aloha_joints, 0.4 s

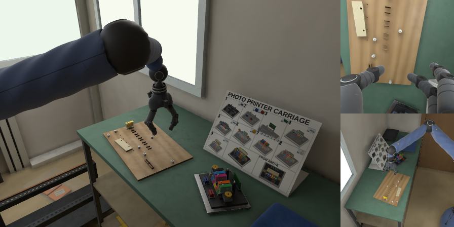R joints 49 123 -69 97 -71 16 152, 219 -979 130, 0 -4 -100, 15 -99 4, 83, tips 0 -42 177, 15 90 178, -15 37 178. Torso joints 626. Base. Camera -692 -567 736, 79 -39 -47, -45 -89 -1
[0.856, 2.143, -1.213, 1.688, -1.243, 0.282, 2.661, 0.54, 0.000, -0.042, 0.177, 0.015, 0.090, 0.178, -0.015, 0.037, 0.178, 0.626, 0.000, 0.000, 0.000]

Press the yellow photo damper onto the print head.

[0.775, 1.992, -1.022, 1.668, -1.331, 0.236, 2.711, 0.55, 0.000, -0.042, 0.176, 0.015, 0.090, 0.178, -0.015, 0.037, 0.178, 0.626, 0.000, 0.000, 0.000]
